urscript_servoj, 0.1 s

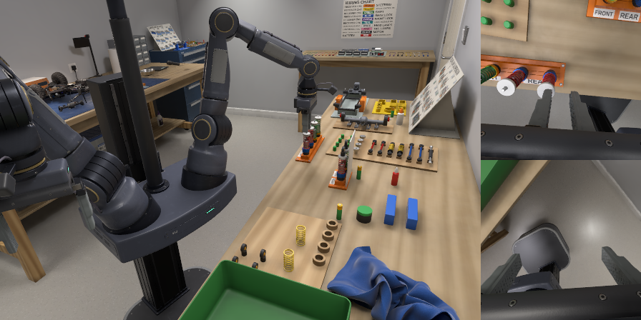R joints -26 -12 -34 100 -26 87 16, 309 -378 255, 0 1 -100, -39 -92 -1, 110. L joints 14 -3 -35 106 -17 62 -24, 245 501 143, 0 0 -100, 32 -95 0, 24. Torso joints 504. Base. Camera 854 -449 589, -64 62 -45, 72 69 -7
servoj([-0.4599, -0.2029, -0.6012, 1.7514, -0.4543, 1.5127, 0.2781]) # right
rq_move(0) # right
servoj([0.2444, -0.0525, -0.6084, 1.8535, -0.2931, 1.0782, -0.4231]) # left
rq_move(199) # left
set_torso([0.504])
set_base([0.000, 0.000, 0.0000])

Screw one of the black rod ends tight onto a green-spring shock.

servoj([0.1851, -0.0824, -0.5085, 1.9219, -0.3489, 1.0858, -0.1509]) # left
set_base([0.000, 0.000, 0.0002])
